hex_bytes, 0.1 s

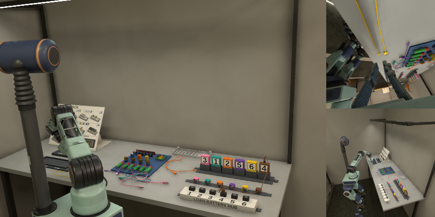R -448 713 1577, 63 72 -30, 44 0 90, 19. Base. Camera 1644, -2 26 97, 100 6 0

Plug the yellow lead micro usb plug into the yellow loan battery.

83C7F58057F58007F5DD6800800800
